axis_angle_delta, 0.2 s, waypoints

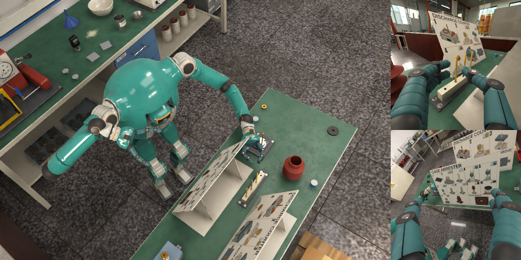R 379 -193 369, 66 56 -51, 41 -83 -38, 126, tips 0 -75 146, 12 74 147, -12 74 147. L 628 178 120, 81 -59 0, -59 -81 -1, 20, tips 0 19 146, 12 -18 147, -12 -18 147. Base. Camera 1108 -472 1531, -47 33 -82, 66 75 -8

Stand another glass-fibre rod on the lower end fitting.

right position: 0.0 0.0 0.0; rotation: 0.72 -0.22 0.66 0.1
left position: 1.3 -1.0 -1.1; rotation: 1.00 0.01 0.02 0.4; gripper: 2.0; thumb: 0.0 0.0 0.0; index: 0.0 0.0 0.0; middle: 0.0 0.0 0.0
base: 0.0 0.0 0.0
